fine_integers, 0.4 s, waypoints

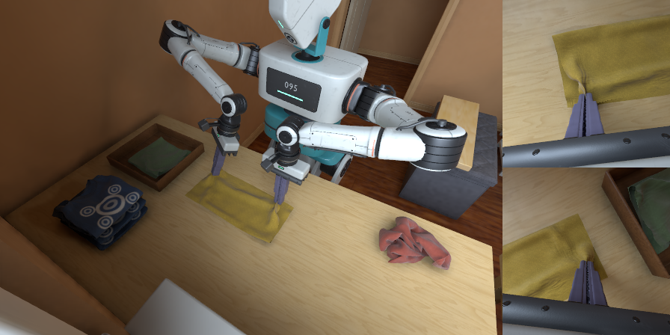R 417 -104 40, 27 -15 -95, -47 -88 1, 2. L 374 139 40, 7 0 -100, 9 -100 0, 2. Base. Camera 817 398 690, -54 -46 -71, -65 76 0
41725,-10391,3958,29367,-7279,4631,178,37355,13922,3990,31361,1468,1038,207,0,0,0

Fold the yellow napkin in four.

41088,-10487,2189,29370,-7281,4638,59,36641,13903,1972,31333,1469,836,0,0,4,-1
